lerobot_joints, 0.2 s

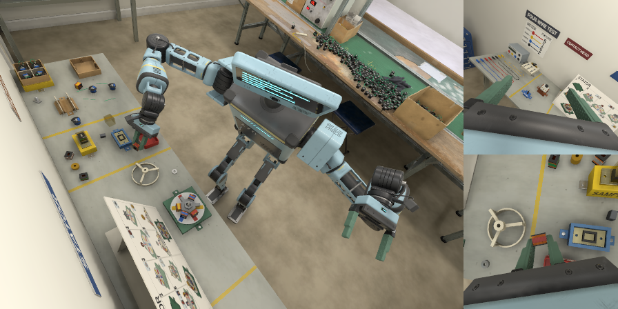R joints 136 77 -107 127 -111 66 49, 494 -349 71, 46 4 -89, 10 -100 0, 25. L joints 50 73 41 133 65 -93 -132, 426 477 388, 93 17 -32, 25 -94 22, 110. Torso joints 335. Base. Camera 878 191 968, -57 -20 -79, -59 77 23
{"right_j1.pos": 135.5, "right_j2.pos": 77.4, "right_j3.pos": -107.3, "right_j4.pos": 127.2, "right_j5.pos": -110.7, "right_j6.pos": 66.0, "right_j7.pos": 49.0, "right_grip.pos": 23, "left_j1.pos": 50.2, "left_j2.pos": 72.9, "left_j3.pos": 40.9, "left_j4.pos": 133.3, "left_j5.pos": 65.3, "left_j6.pos": -92.8, "left_j7.pos": -132.4, "left_grip.pos": 100, "t1.pos": 335.4, "forward.pos": 0.0, "left.pos": 0.0, "turn_left.pos": 0.0}

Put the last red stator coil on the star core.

{"right_j1.pos": 136.1, "right_j2.pos": 75.4, "right_j3.pos": -105.6, "right_j4.pos": 127.3, "right_j5.pos": -107.3, "right_j6.pos": 65.9, "right_j7.pos": 44.2, "right_grip.pos": 0, "left_j1.pos": 50.2, "left_j2.pos": 72.9, "left_j3.pos": 40.8, "left_j4.pos": 133.2, "left_j5.pos": 65.3, "left_j6.pos": -92.8, "left_j7.pos": -132.4, "left_grip.pos": 100, "t1.pos": 335.4, "forward.pos": -0.1, "left.pos": 0.0, "turn_left.pos": 0.0}
